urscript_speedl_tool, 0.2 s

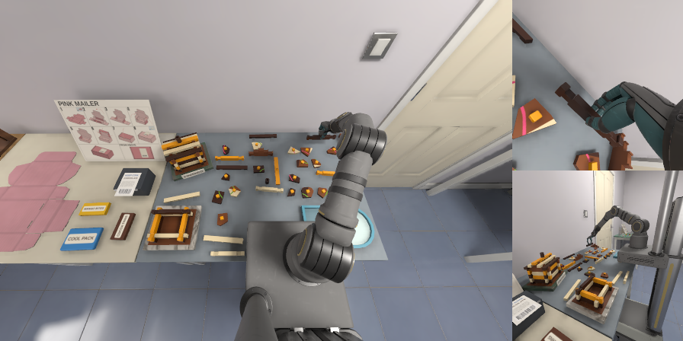R 338 659 619, 0 100 0, -3 0 100, 10, tips 13 28 104, 17 51 106, 3 51 105. Base. Head 0 58. Camera 745, 0 85 53, 100 0 0

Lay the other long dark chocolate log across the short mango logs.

speedl(in_tool([0.001, -0.013, -0.009, 0.00, 0.00, 0.00]), a=5)
rq_move(255)
set_thumb([0.000, 0.000, 0.000])
set_index([0.000, 0.000, 0.000])
set_middle([0.000, 0.000, 0.000])
set_base([-0.164, 0.000, 0.00])
set_head([0.00, 0.00])
